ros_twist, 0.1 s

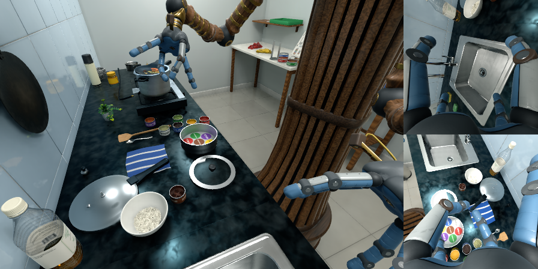R 623 -299 389, 51 47 -72, 29 -88 -37, 14, tips 0 -17 179, 145 0 159, 0 17 179, -137 0 165. L 661 315 259, 67 -40 -63, -66 -70 -26, 195, tips 0 110 179, 110 0 179, 0 -110 179, -110 0 179. Base. Camera 944 323 619, -48 -65 -59, -79 61 -4

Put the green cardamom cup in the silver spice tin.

right_twist: {linear: {x: -0.054, y: -0.089, z: -0.101}, angular: {x: -0.07, y: 0.07, z: 0.00}}
right_gripper: {position: 0.014}
right_thumb: {thumb_x: 0.000, thumb_y: 0.000, thumb_z: 0.000}
right_index: {index_x: 0.000, index_y: 0.000, index_z: 0.000}
right_middle: {middle_x: 0.000, middle_y: 0.000, middle_z: 0.000}
right_ring: {ring_x: 0.000, ring_y: 0.000, ring_z: 0.000}
left_twist: {linear: {x: 0.000, y: 0.000, z: 0.000}, angular: {x: 0.00, y: 0.00, z: 0.00}}
left_gripper: {position: 0.195}
left_thumb: {thumb_x: 0.000, thumb_y: 0.000, thumb_z: 0.000}
left_index: {index_x: 0.000, index_y: 0.000, index_z: 0.000}
left_middle: {middle_x: 0.000, middle_y: 0.000, middle_z: 0.000}
left_ring: {ring_x: 0.000, ring_y: 0.000, ring_z: 0.000}
cmd_vel: {linear: {x: 0.000, y: 0.000}, angular: {z: 0.00}}
